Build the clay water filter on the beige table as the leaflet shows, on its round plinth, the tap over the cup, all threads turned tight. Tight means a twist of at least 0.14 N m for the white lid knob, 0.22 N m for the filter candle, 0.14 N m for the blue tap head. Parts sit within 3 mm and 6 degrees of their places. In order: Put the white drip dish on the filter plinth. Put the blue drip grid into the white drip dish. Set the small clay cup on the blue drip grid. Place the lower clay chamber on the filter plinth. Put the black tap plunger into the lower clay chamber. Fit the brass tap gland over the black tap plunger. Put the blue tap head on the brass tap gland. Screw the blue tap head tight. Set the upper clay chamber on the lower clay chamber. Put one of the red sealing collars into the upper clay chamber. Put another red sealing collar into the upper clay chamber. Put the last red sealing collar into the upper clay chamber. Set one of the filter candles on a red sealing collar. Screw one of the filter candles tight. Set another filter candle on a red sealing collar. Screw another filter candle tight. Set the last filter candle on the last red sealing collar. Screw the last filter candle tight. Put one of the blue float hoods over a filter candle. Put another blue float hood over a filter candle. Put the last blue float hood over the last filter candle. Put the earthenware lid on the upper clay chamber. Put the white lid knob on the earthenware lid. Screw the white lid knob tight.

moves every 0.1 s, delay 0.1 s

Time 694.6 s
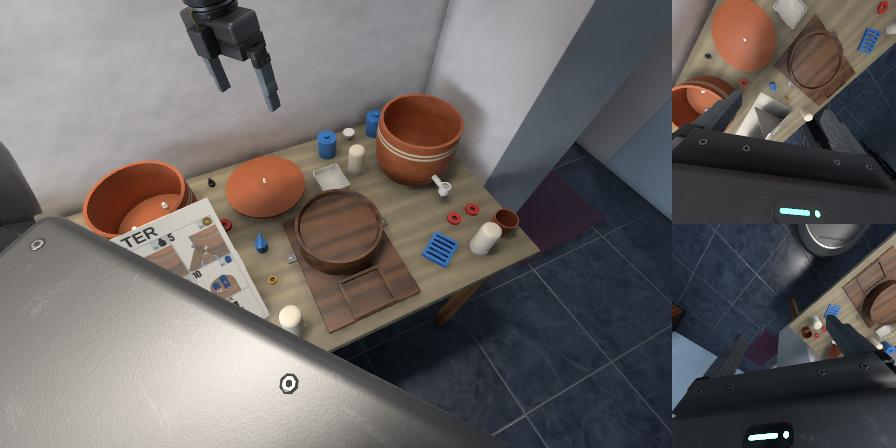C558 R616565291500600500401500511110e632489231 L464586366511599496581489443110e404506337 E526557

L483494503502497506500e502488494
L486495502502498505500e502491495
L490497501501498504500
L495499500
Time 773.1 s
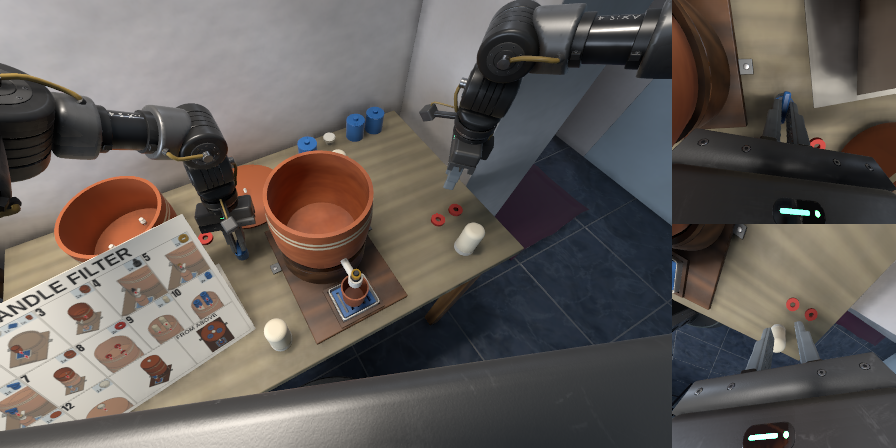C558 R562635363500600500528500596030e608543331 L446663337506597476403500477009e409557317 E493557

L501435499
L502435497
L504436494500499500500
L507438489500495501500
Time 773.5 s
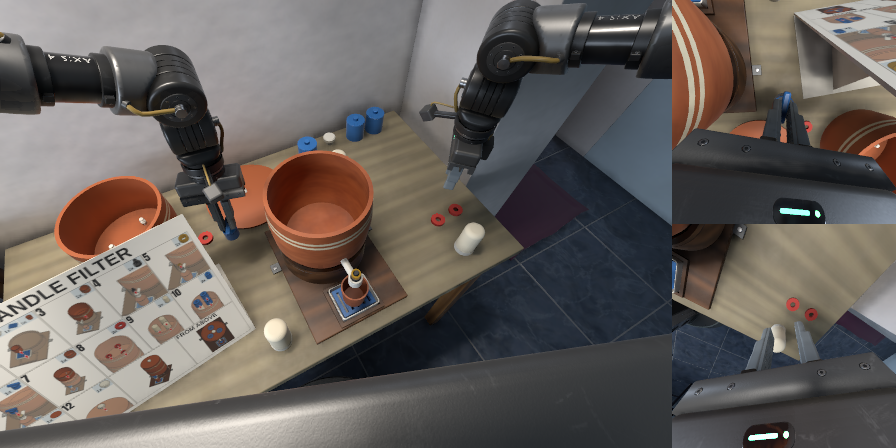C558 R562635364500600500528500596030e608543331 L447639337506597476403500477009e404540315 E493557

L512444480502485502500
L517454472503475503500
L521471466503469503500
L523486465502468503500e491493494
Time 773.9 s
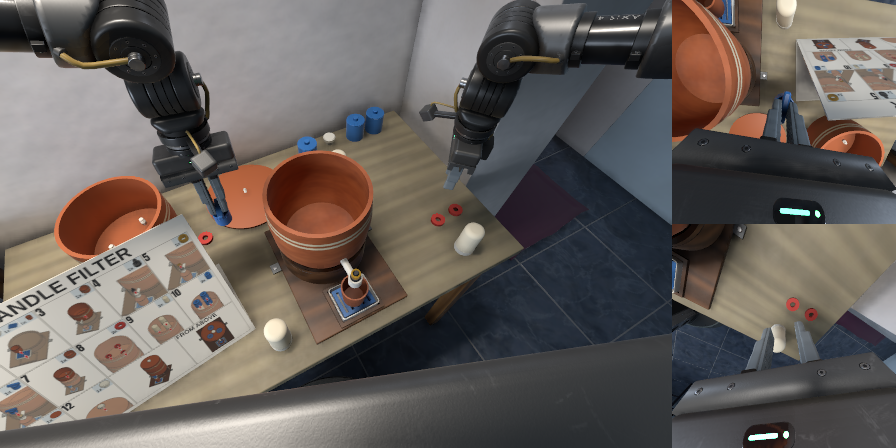C558 R562635363500600500528500596030e608543331 L451616330507598481409499459009e398527310 E493557

L525498466502470502500e497500499
L528503468502470501500
L536507470502467500500
L544508473502464500500
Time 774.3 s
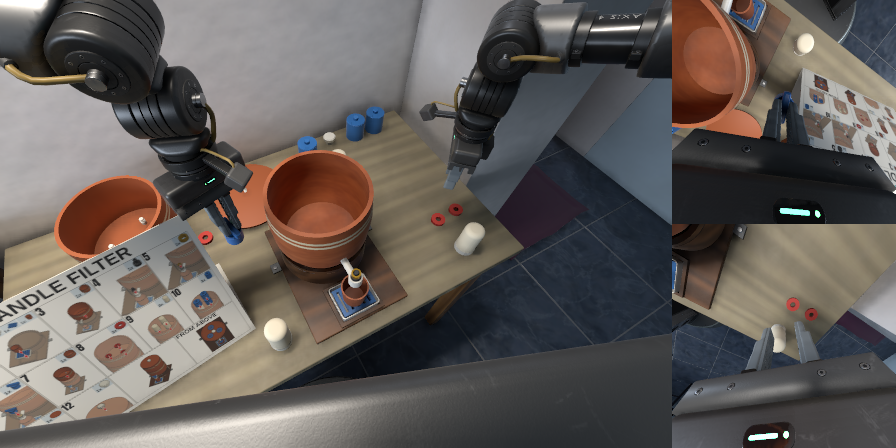C558 R562635364500600500528500596030e608543331 L461613316511599488433499425009e397526309 E493557

L551508480502462499500
L554509487501462498500
L555508495501462496500e551507515
L556508501501462496500e553506513
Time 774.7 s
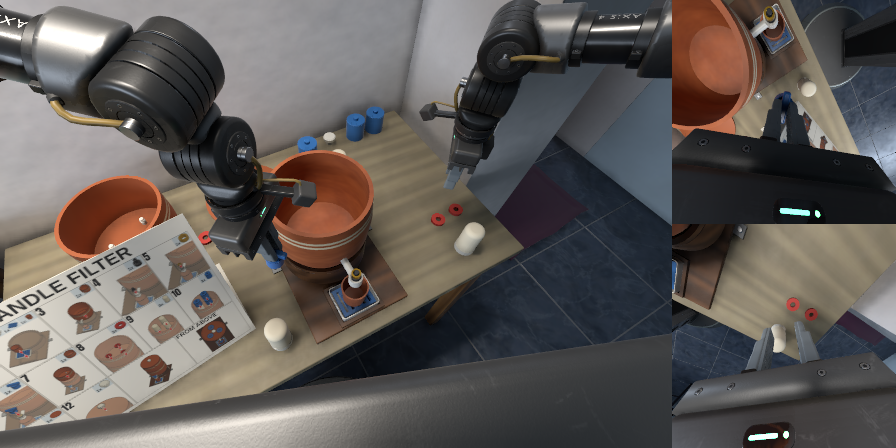C557 R562635364500600500528500596030e608543331 L480617308515599498478501403009e412530316 E493557

L553507505500463495500e550507509
L550507507500466495500
L542509508500473495500
L535513507500479496500
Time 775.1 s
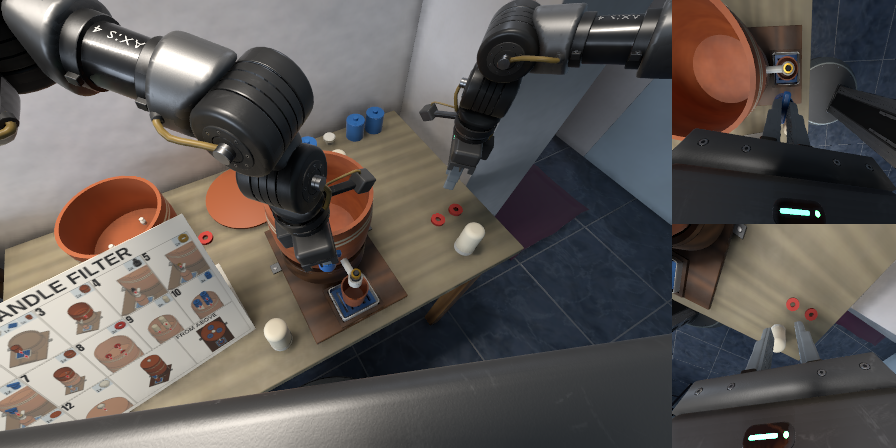C558 R562635364500600500528500596030e608543331 L501620310520598507527502404009e432533320 E493557

L522519505500487497500
L511522503500493498500
L503516502
L500507501
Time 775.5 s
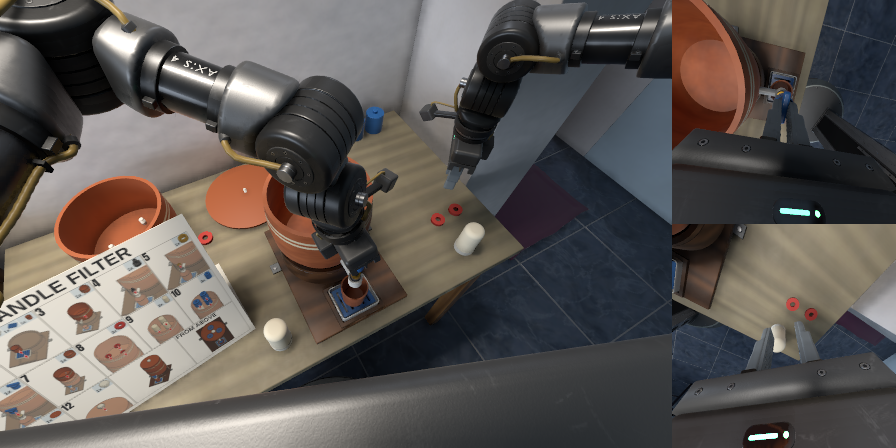C558 R562635364500600500528500596030e608543331 L511627312521597511547500412009e442540322 E493557

hold
hold
hold
hold
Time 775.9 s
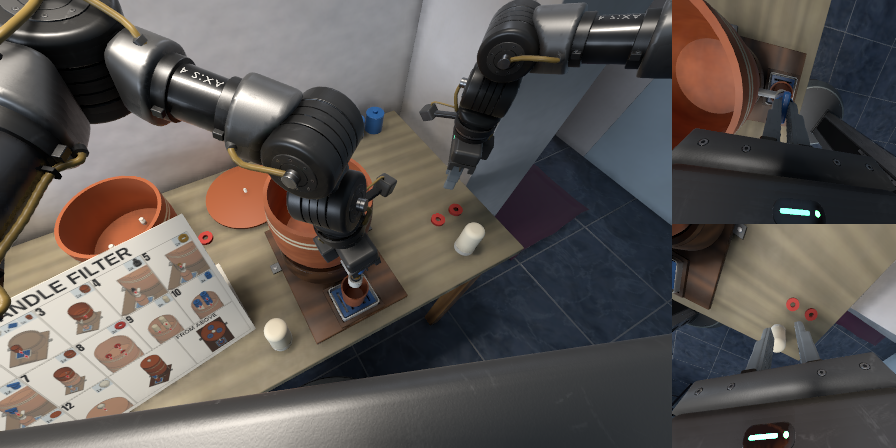C557 R562635364500600500528500596030e608543331 L512628312522597512547500412009e442542322 E493557

hold
L500504499
L500509499
L500511499
L500510500
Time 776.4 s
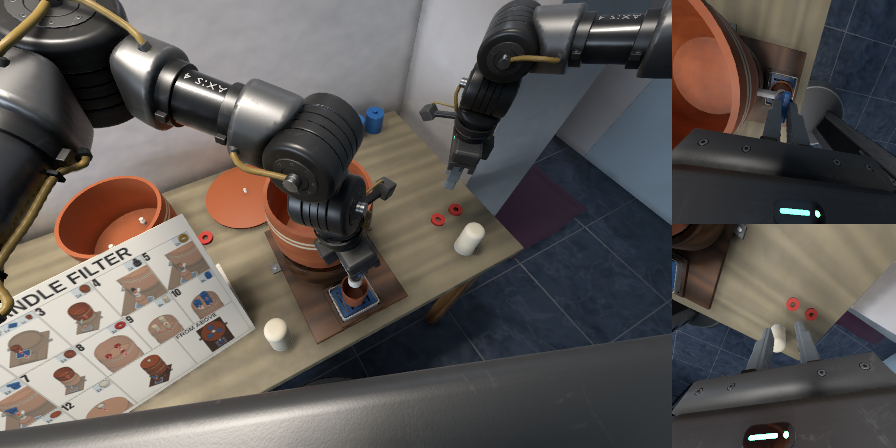C557 R562635364500600500528500596030e608543331 L512631312522597512547500412009e442543322 E493557

hold
L500502500
hold
hold
L499503500
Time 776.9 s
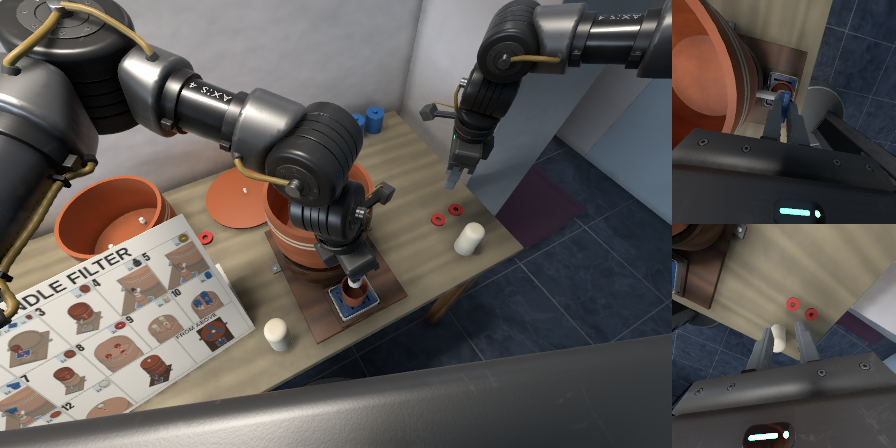C557 R562635364500600500528500596030e608543331 L512633312522597512547500412009e442546322 E493557

L499506500
L499509500
L500509500
L500509500
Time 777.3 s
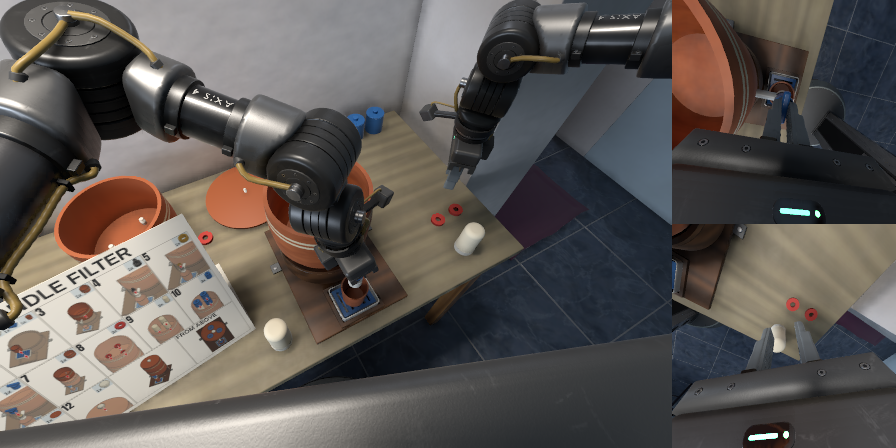C558 R562635364500600500528500596030e608543331 L512635312522597512547500412009e442547322 E493557

L500508500
L500505500
hold
hold
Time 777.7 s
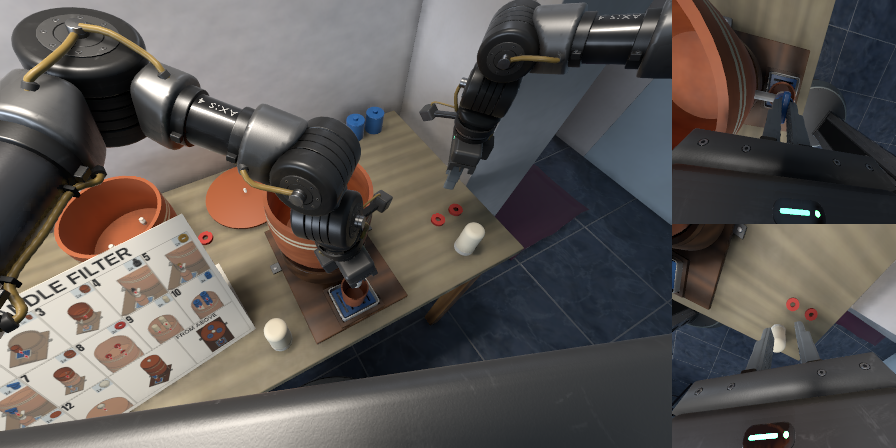C557 R562635364500600500528500596030e608543331 L512638312522597512547500412009e442550322 E493557

L500501500500499500540
L500501500500499500540e502497500
L500501500500500500540
L500500500500500500529
hold
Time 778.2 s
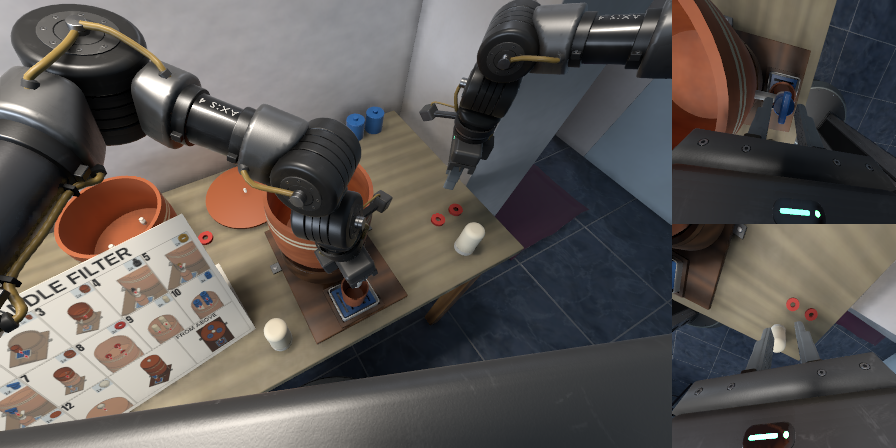C558 R562635363500600500528500596030e608543331 L512638312522597512548500412039e443549322 E493557

hold
L500500500499500503500
L500501500495501509500
L500501500492500514500
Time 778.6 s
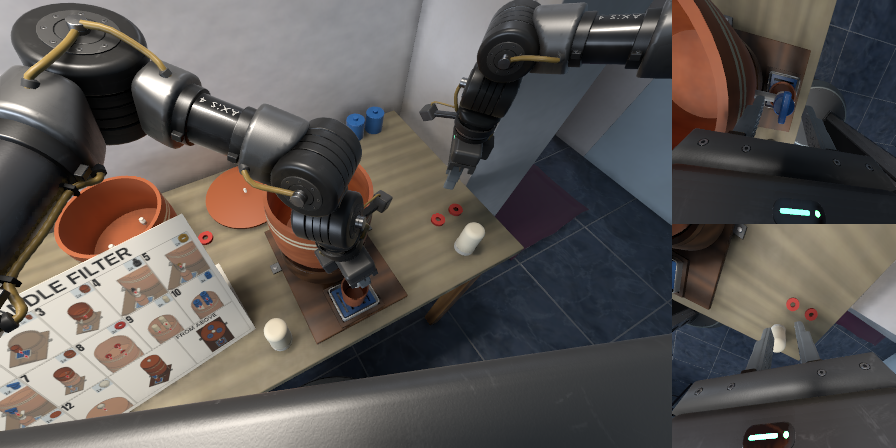C558 R563635364500600500528500596030e608543331 L512638312521597511548500412054e443549322 E493557

L500500500492500516500
L500499499494500513500
L500499499497500507500
hold
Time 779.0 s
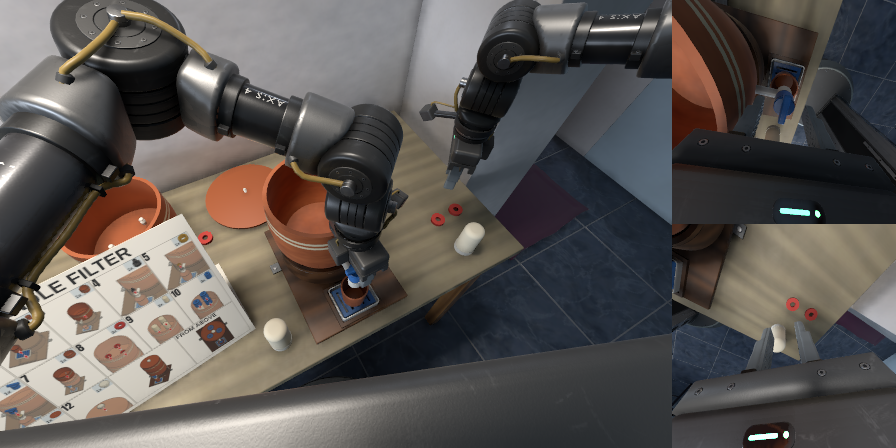C558 R562635363500600500528500596030e607543331 L511638312502600501547500412054e455546320 E493557

L499500500
L499500500500500500460
L500500500500500500460
L501500500500500500460
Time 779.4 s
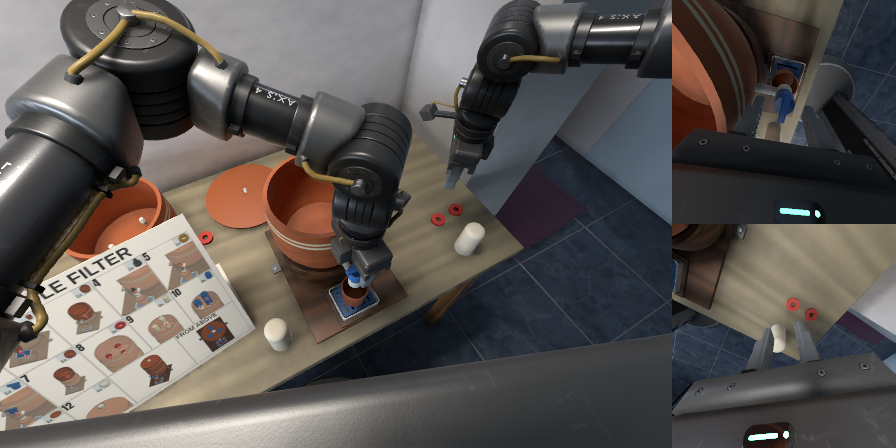C558 R563635364500600500528500596030e608543331 L512638312500600500547500412054e457546320 E493557

L500500500500500500460
L500500500500500500471
hold
hold
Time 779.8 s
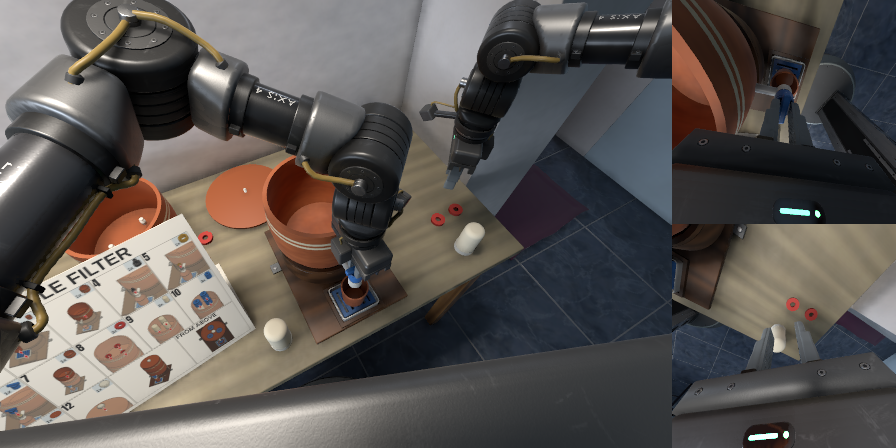C558 R562635364500600500528500596030e608543331 L512638312500600500547500412010e456546320 E493557

hold
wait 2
L500500500500524500500
L500500500500548500500e502487499
L500500500500561500500
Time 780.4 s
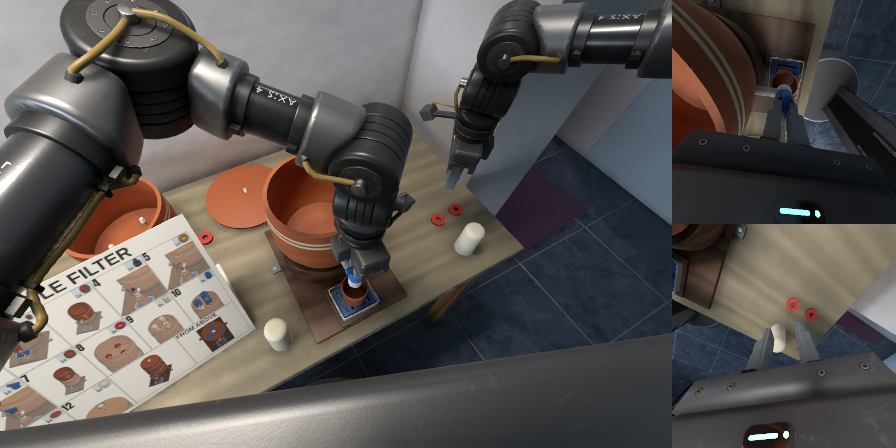C558 R563635364500600500528500596030e608543331 L512638312500600500529500404009e457545320 E493557

L500500500500562500500
L500500500500563500500
L500500500500563500500e508484496
L500500500500563500500
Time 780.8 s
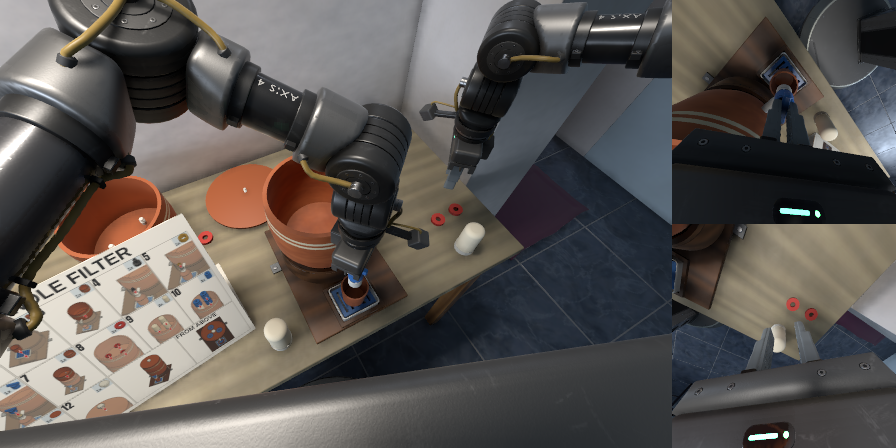C557 R562635364500600500528500596030e608543331 L512638312500600500447500415009e458540319 E493557

L500500500500563500500
L500500500501563500500
L500500500501563500500e504495498
L500500500500562500500e500501500
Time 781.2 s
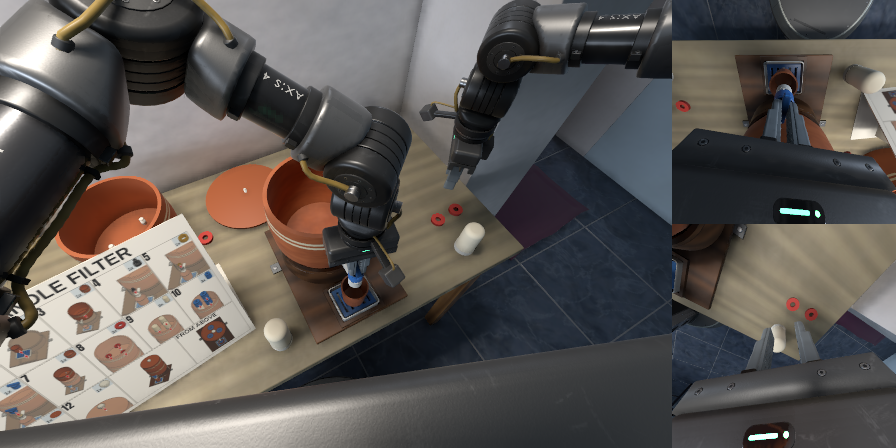C557 R562635364500600500528500596030e608543331 L512638312500600500401500485009e461534318 E493557

L500500500500563500500e498502501
L500500500501562500500
L500500500501562500500e501502500
L500500500500563500500
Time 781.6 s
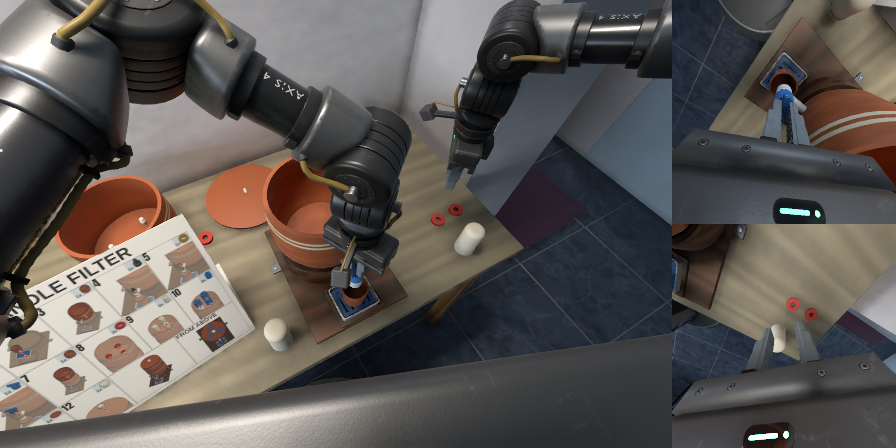C558 R562635364500600500528500596030e608543331 L512638312500600500424500565009e461534318 E493557

L500500500500563500500e499505501
L500500500500563500500
L501500500500563500500e498502501
L501500500500563500500
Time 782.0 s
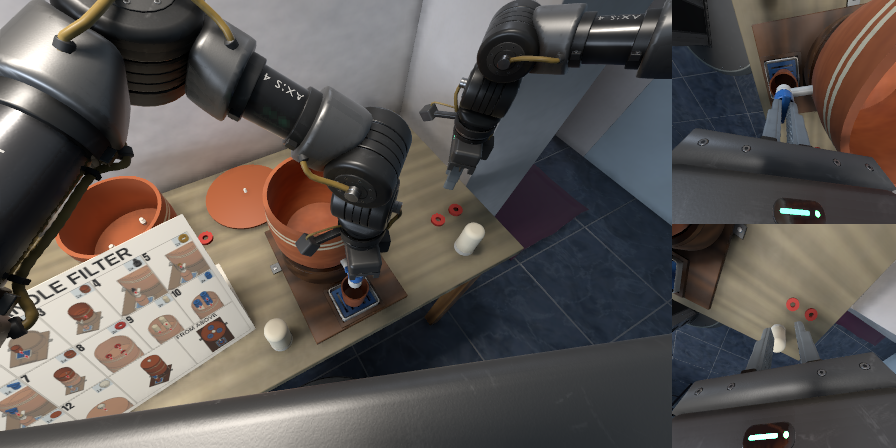C558 R563635363500600500528500596030e608543331 L512639312500600500500500600009e461534318 E493557

L501500500500562500500e498503501
L500500500500563500500
L500500500500563500500e498502501
L500500500500563500500e500499500
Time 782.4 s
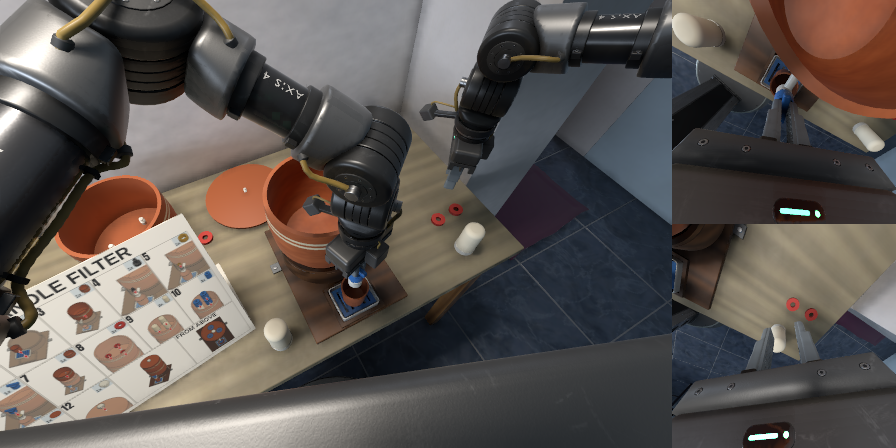C558 R563635363500600500528500596030e608543331 L512638312500600500576500566009e461534318 E493557

L500500500500559500500
L500500500500539500500
hold
hold
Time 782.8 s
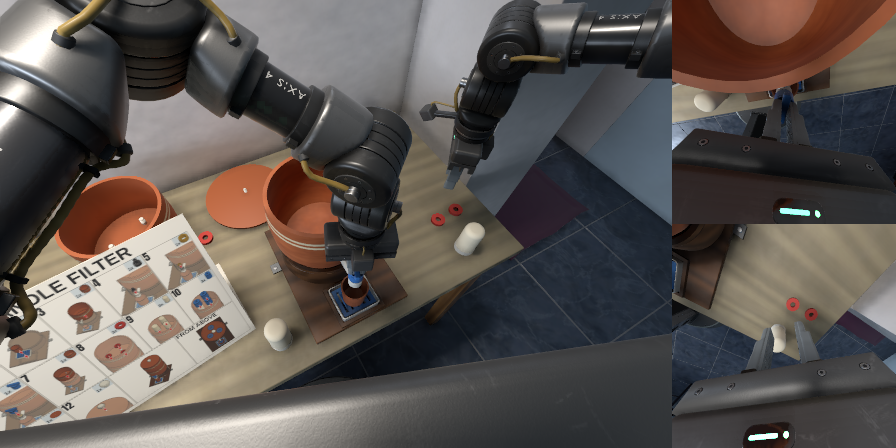C557 R562635364500600500528500596030e608543331 L511639312500600500600500505009e462532317 E493557

hold
L500500500500500500540
L500500500500500500540
L500500500500500500540
L500500500500500500540
